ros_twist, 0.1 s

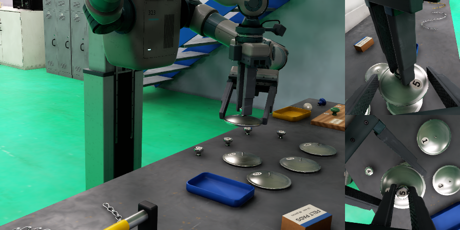R 678 -320 135, 1 0 -100, 80 -60 1, 25. L 677 -318 116, 29 -81 -50, -94 -34 0, 97. Camera 1195 -1265 413, -60 76 -27, 78 63 4

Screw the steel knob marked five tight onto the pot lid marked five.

right_twist: {linear: {x: 0.003, y: -0.001, z: -0.003}, angular: {x: 0.00, y: -0.04, z: 1.98}}
right_gripper: {position: 0.040}
left_twist: {linear: {x: 0.000, y: 0.000, z: 0.000}, angular: {x: 0.00, y: 0.00, z: 0.00}}
left_gripper: {position: 0.088}
